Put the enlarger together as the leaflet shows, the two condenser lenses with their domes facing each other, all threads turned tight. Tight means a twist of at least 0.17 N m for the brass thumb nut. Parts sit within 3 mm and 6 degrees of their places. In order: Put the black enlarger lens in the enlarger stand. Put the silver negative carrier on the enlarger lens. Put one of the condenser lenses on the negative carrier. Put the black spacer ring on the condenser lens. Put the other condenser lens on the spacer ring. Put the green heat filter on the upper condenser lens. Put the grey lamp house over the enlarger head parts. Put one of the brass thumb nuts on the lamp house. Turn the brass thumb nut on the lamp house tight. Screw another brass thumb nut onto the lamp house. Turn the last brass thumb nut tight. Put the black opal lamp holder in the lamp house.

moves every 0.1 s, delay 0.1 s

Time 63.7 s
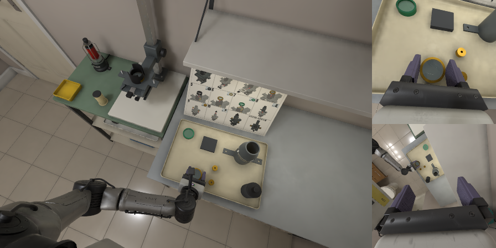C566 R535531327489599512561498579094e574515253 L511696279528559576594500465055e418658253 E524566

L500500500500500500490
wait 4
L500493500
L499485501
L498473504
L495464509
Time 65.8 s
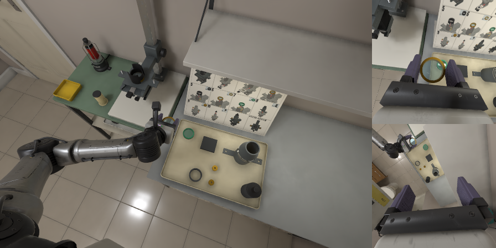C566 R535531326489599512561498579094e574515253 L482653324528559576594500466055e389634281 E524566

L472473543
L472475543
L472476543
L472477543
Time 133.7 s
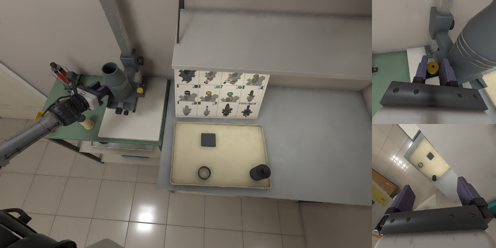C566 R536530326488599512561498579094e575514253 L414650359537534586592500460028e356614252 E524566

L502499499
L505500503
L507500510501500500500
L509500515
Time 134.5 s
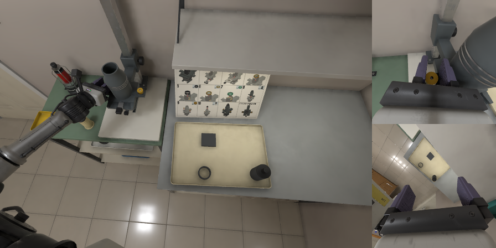C566 R536530326489599512561498579094e575514253 L417650365534531589593501464028e361620255 E524566

L493500491
L493500485
L492500483
L496500486
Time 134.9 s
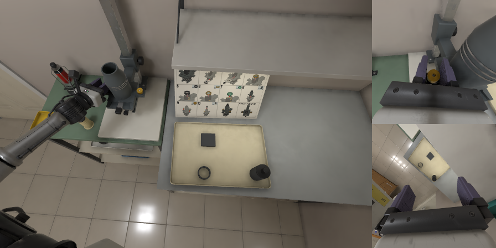C566 R536530326489599512561498579094e575514253 L415650363534531589593500464028e359619252 E524566

L502500491
L506500500
L508500509
L509500515
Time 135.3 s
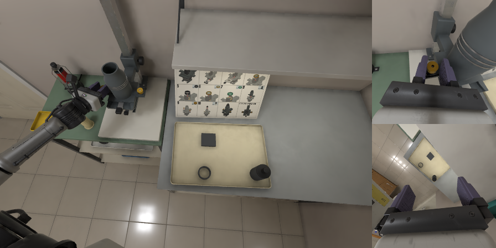C566 R536530326488599512561498579094e575514253 L414650359534531589593500464028e358619249 E524566

L509500517
L506500515
L500500509
L494500500
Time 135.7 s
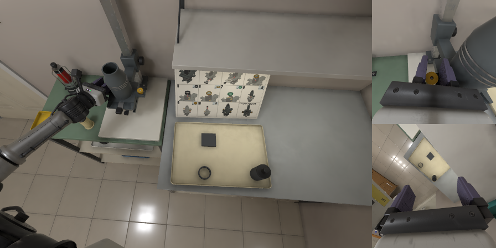C566 R536530326489599512561498579094e575514253 L417650365534531589593500464028e360620255 E524566

L493500491
L493500485
L492500483
L496500486
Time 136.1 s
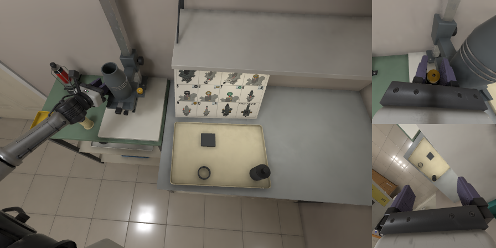C566 R536530326489599512561498579094e575514253 L415650363534531589593500464028e359618253 E524566

L502500491
L506500500
L508500509
L509500515
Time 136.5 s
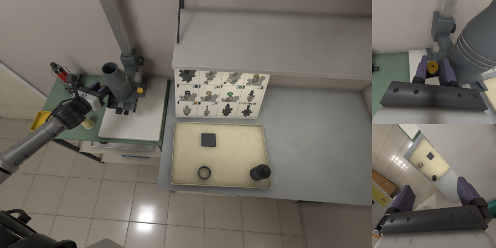C566 R536530326488599512561498579094e575514253 L414650359534531589593500464028e358619249 E524566

L509500517
L506500515
L500500509
L495500501
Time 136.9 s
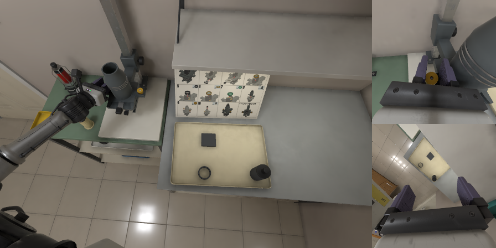C566 R536530326489599512561498579094e575514253 L417650365534531589593501464028e360619256 E524566

L493500491
L493500484
L492500482
L496500486
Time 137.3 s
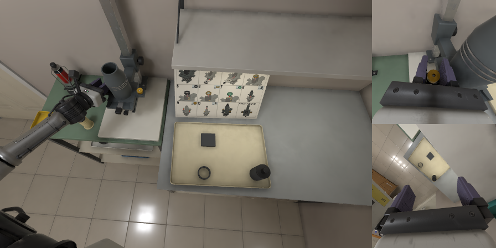C566 R536530326489599512561498579094e575514253 L415650363534531589593500464028e359618253 E524566

L502500492
L507499500
L508500509
L509500515
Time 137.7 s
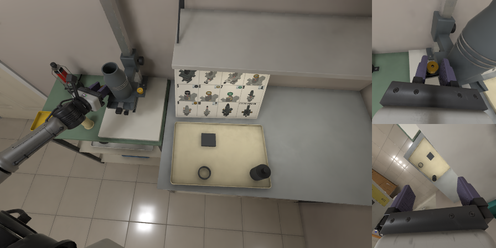C566 R536530326488599512561498579094e575514253 L414650359534531589593500464029e358618250 E524566

L509500518
L506500515
L500500509
L495500500
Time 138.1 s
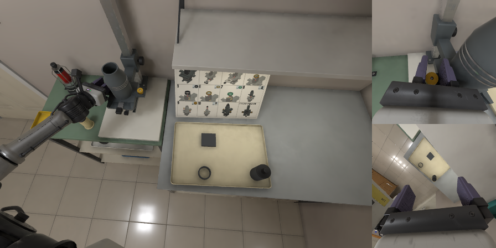C566 R536530326489599512561498579094e575514253 L417650365534531589593500464028e360619256 E524566

L493500491e496499490
L493500485e495500484
L493500483e495500482
L495500486e496500486
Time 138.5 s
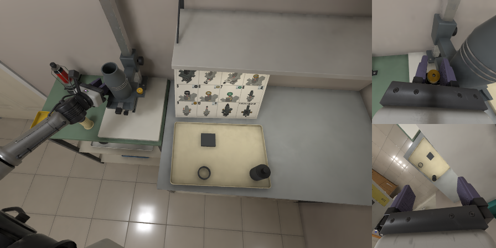C566 R536530326489599512561498579094e575514253 L415650363534531589593500464028e359618253 E524566

L502500491e499502492
L507500500e503503501
L508500509e505502510
L509500515e505502516
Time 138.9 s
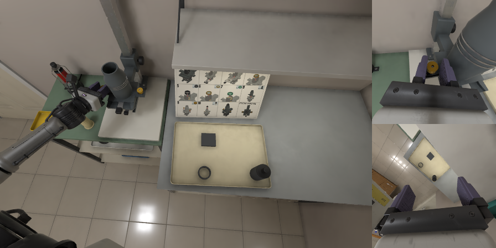C566 R536530326488599512561498579094e575514253 L414650359534531589593500464029e358619249 E524566

L510500518e506502518
L506499515e504500515
L500499509e501497508
L494500500e498497499
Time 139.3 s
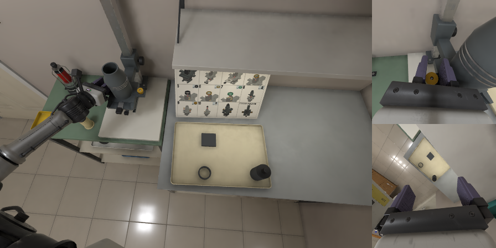C566 R536530326489599512561498579094e575514253 L417650365534531589593500464028e360619256 E524566

L492500491e495497490
L493500484e494498485
L492500483e494499483
L494500487e496499486
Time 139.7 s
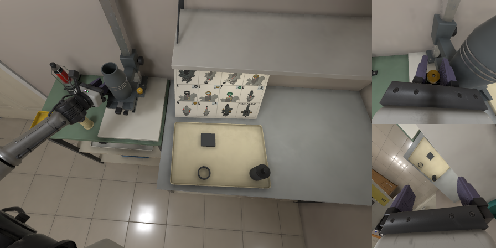C566 R536530326489599512561498579094e575514253 L415650363534531589593500464028e358618253 E524566

L497501493e498499493
L498500498e499499498
hold
hold
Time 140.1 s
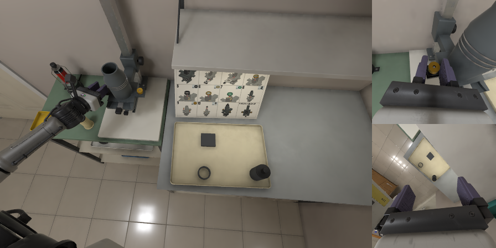C566 R536530326489599512561498579094e575514253 L413650359534531589593500464028e357618249 E524566

L503500499
L506500499
L508500505
L508500513
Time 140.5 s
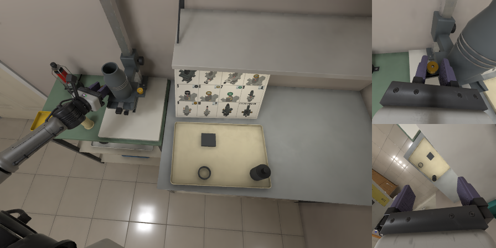C566 R536530326488599512561498579094e575514253 L414650359534531589593500464029e358618249 E524566

L510500518
L508500517
L503500511
L497500505
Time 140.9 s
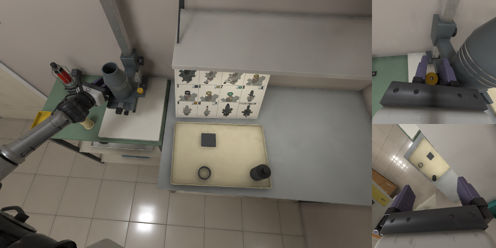C566 R536530326489599512561498579094e575514253 L417650365534531589593500464028e360619255 E524566

L494500496
L493500488
L492500483
L493500483
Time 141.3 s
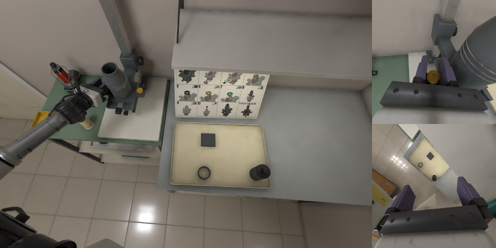C566 R536530326489599512561498579094e575514253 L415650363534531589593500464028e359618254 E524566

L499500488e499502488
L504500495e502504496
L508500505e504504506
L508500513e505502514
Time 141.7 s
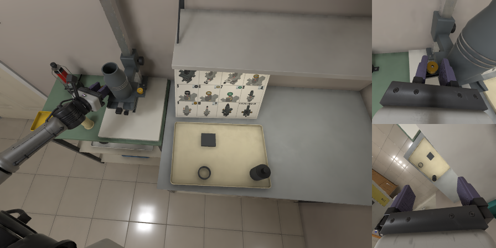C566 R536530326489599512561498579094e575514253 L415651359534531589593500464028e358619249 E524566

L509499517e506501518
L509499517e506501517
L503500512e503500511
L497500505e499497504
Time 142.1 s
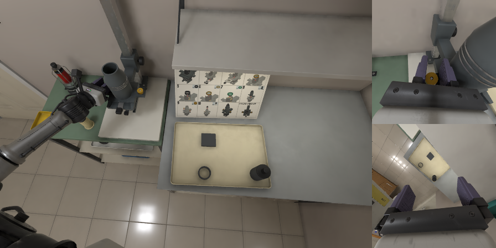C566 R536530326489599512561498579094e576514253 L417650365534531589593501464028e360619255 E524566

L494500496e496497495
L492499487e494498487
L492500483e494498483
L494501484e495499484
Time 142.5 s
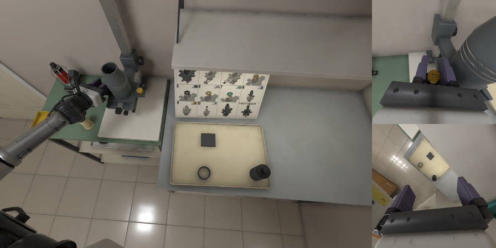C566 R536530326489599512561498579094e575514253 L415650363534531589593500464028e359618253 E524566

L499500489e498501489
L504500494e501503496
L508500505e504503506
L508500513e505502514
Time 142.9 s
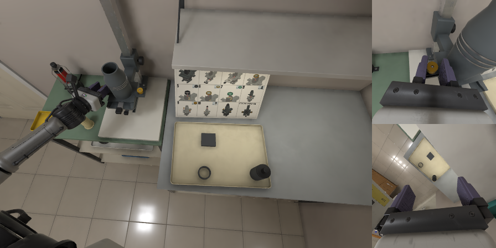C566 R536530326488599512561498579094e575514253 L415650359534531589593500464028e358619249 E524566

L509500517e505501518
L508500517e506501517
L503500512e503499511
L498500505e500497504
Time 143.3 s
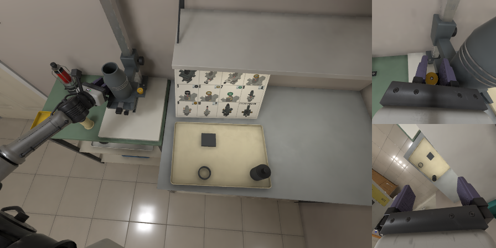C566 R536530326489599512561498579094e575514253 L417650365534531589593501464028e360619255 E524566

L494500496e496497495
L492499488e494498487
L492500483e494499483
L493501484499499500503e496501483
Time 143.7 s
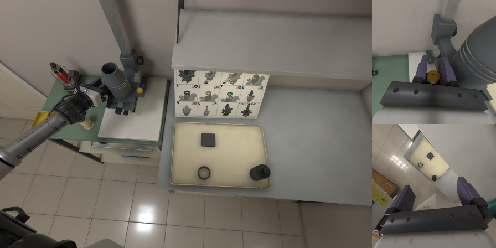C566 R536530326489599512561498579094e575514253 L415650363534531589593500464028e359618254 E524566

L496500488499493500500e505512484
L500500494500487500500e515525486
L502500500500484500500
L502500505500483500500
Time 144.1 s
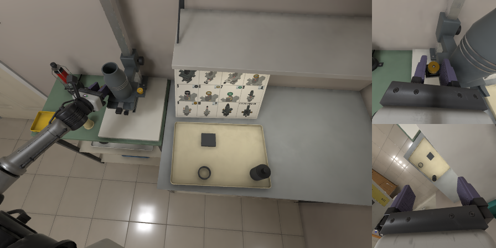C566 R536530326489599512561498579094e575514253 L414651359523531592597500476031e361623247 E524566

L501500506500483500500
L500500505500485500500
L500500503500490500500
hold
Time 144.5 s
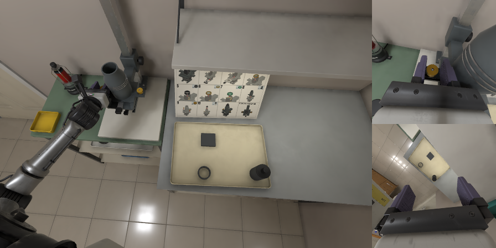C566 R536530326489599512561498579094e575514253 L414650361502531595600500498031e371635246 E524566

hold
L499500500500500500469
L500500500
hold
hold
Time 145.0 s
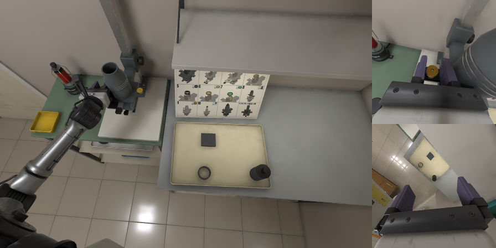C566 R536530326489599512561498579094e575514253 L414650361500531595600500500031e373637246 E524566

hold
hold
L501500500500502500500
L502500500500509500500
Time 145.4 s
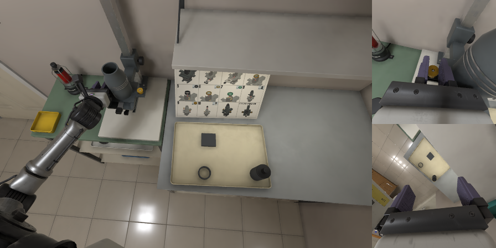C566 R536530326488599512561498579094e575514253 L414650361500531595600500500023e373637246 E524566

L503500500500516500500
L503500500500519500500
L503500499500520500500
L503500499500520500500
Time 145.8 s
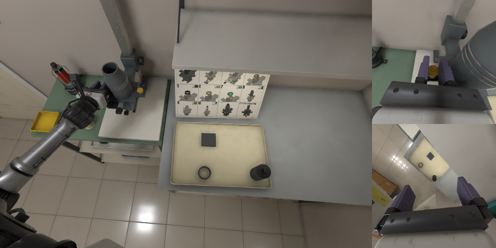C566 R536530326488599512561498579094e575514253 L414650361518531593598500482022e365628248 E524566

L503500499500520500500
L503500499500521500500
L503500499500521500500
L503500499500521500500
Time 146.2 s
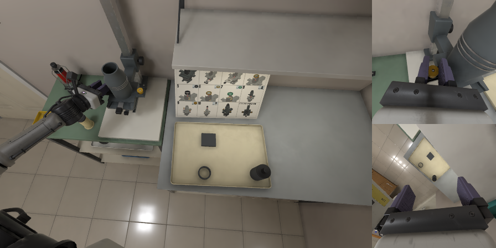C566 R536530326488599512561498579094e575514253 L415650361544531585589500454022e356613254 E524566

L503500499500520500500
L502500499500513501500
hold
hold
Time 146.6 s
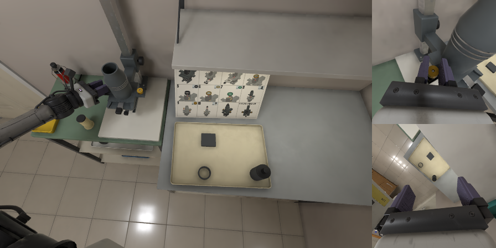C566 R536530326489599512561498579094e575514253 L416650361563531572575500434023e353602261 E524566

L501500499500502500510
L500500499500501500508
hold
hold
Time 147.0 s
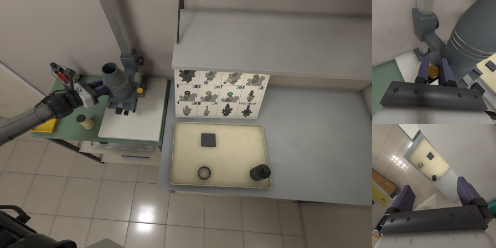C566 R536530326489599512561498579094e575514253 L416650360563531571575500434023e353602261 E524566

hold
hold
hold
L497497496
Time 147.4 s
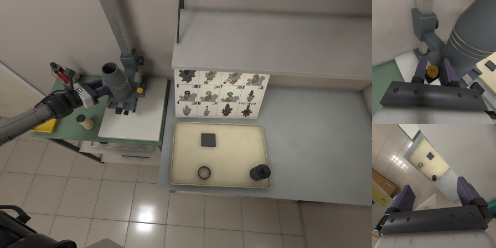C566 R536530326489599512561498579094e575514253 L416650360563531571574500433031e353602261 E524566

L492494491
L486491485
L482487479
L486482470500501500500
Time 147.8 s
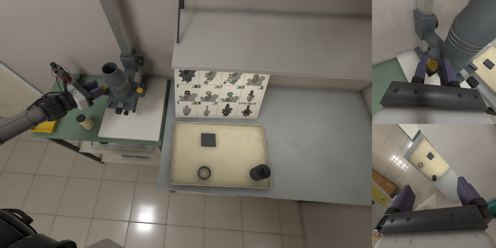C566 R536530326489599512561498579094e575514253 L411647356563532571575500433031e350599258 E524566

L496478465500502500523
L517477468500503501500
L536477475499503501500
L547478479499503501500
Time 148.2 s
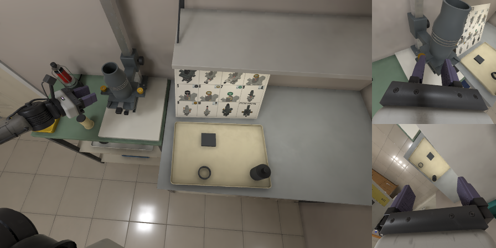C566 R536530326488599512561498579094e575514253 L414638342565533569573501431041e345591247 E524566

L548480480499503501500
L548484479499503501500
L549486480499503501500
L550490480499504501500
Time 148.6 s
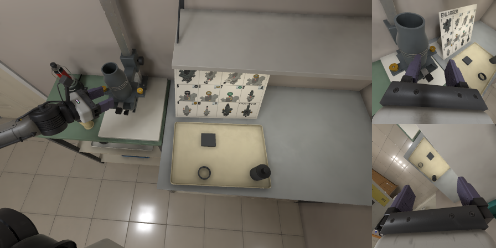C566 R536530326489599512561498579094e575514253 L434631334567535566570501428054e345587251 E524566

L549494480499504501500
L540498483499503501500
L531500487499502501500
L526502489499502501500
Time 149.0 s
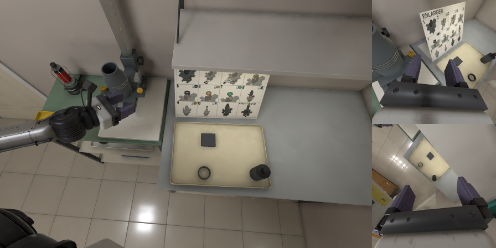C566 R536530326489599512561498579094e575514253 L452628326569537562567501425054e349588263 E524566

L528503488499502501500
L534506485499502501500
L541508483499503501500
L546511480499504501500
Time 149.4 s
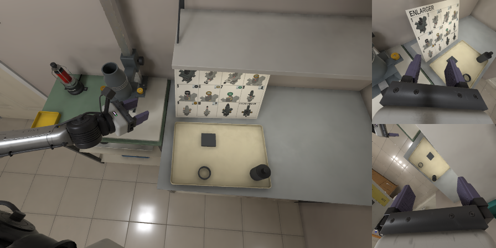C566 R536530326489599512561498579094e575514253 L466630320570539560565501424054e354598269 E524566

L548514479499504501500
L550516479499503502500
L550516480498503502500
L549515480498503501500e548547502
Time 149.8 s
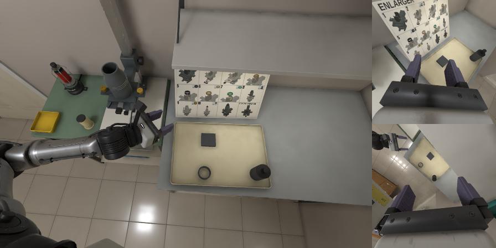C566 R536530326489599511561498579094e575514253 L486636312572541556561502421054e370621273 E524566

L548515479499504501500e549542498
L549516478499504502500e550537497
L549515480499503502500
L548515480499503501500
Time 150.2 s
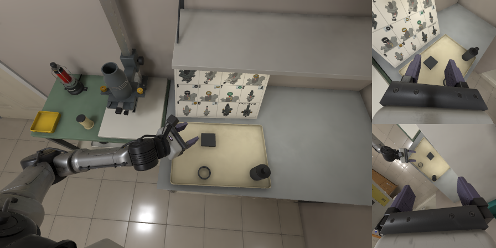C566 R536530326489599512561498579094e575514253 L507643303574544551557501418054e391639274 E524566

L548516479498503501500
L549516479498503501500e549521492
L549515479499503502500e549518490
L549515479499503502500e548515490
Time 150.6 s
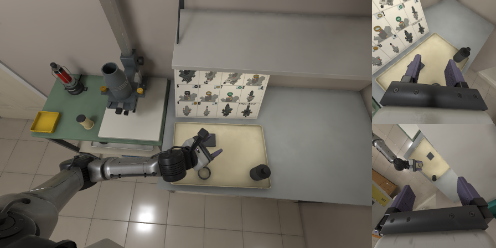C566 R536530326489599512561498579094e575514253 L528650294575546547553501415054e412649271 E524566

L548515480499503501500e546511491
L548516480499503501500e545508490
L548516479498504502500e545505489
L548515479498504502500
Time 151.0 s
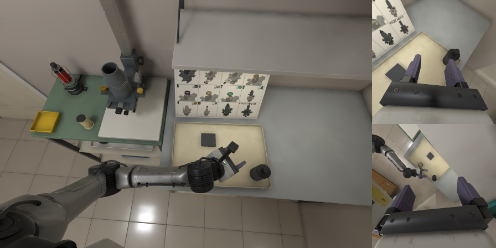C566 R536530326489599511561498579094e575514253 L549656286576548544549501413054e432654267 E524566

L548515479499503501500
L544514481499503501500
L538513483499503501500
L528509488499502501500
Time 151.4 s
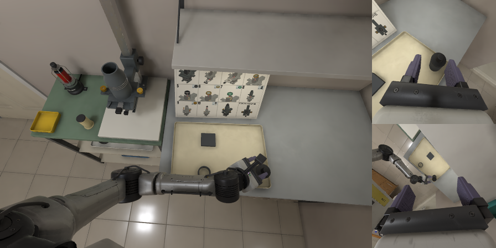C566 R536530326489599511561498579094e575514253 L569662277577551539545500411054e451655263 E524566

L518506492e517499492
L509503496
hold
hold
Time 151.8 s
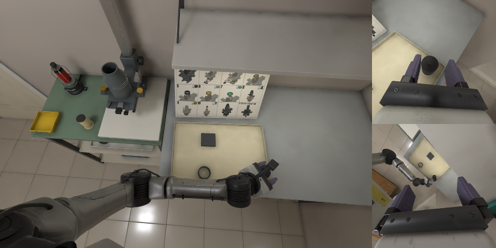C566 R536530326489599512561498579094e575514253 L576665274577552538544500410054e459654260 E524566

hold
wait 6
L501501502
L502501504
L503501504500501500500
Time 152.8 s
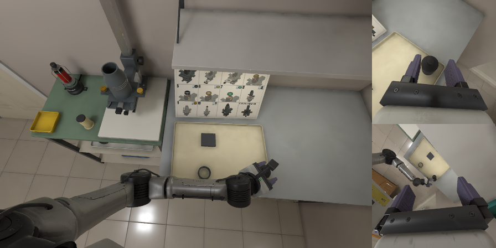C566 R536530326489599512561498579094e575514253 L575665275577552538544500410054e459654260 E524566

L503500504
hold
hold
hold
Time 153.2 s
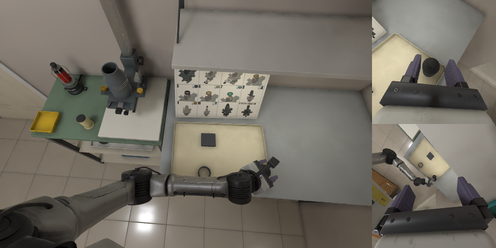C566 R536530326489599512561498579094e575514253 L577665276577551537543500410054e460653261 E524566

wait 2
L504504502500500500488
L507508503
L511513505
L511518505
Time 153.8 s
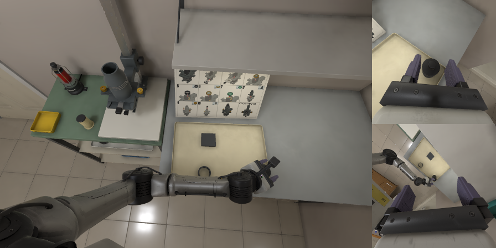C566 R536530326489599512561498579094e575514253 L578667277577551537543500410054e461653261 E524566

L508519503
L504518501
L501516501
L500513500
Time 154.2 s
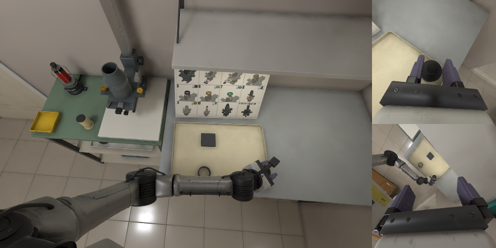C566 R536530326489599512561498579094e575514253 L581674278577552537543500410042e464652260 E524566

hold
L500502499
L500500500
L500500500500500500460
L499500500500500500460
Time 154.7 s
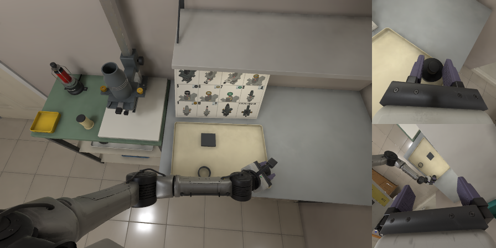C566 R536530326489599512561498579094e575514253 L582678278577551537543500410042e464652259 E524566

L500500500500500500460
hold
L500500500500500500460
hold
hold
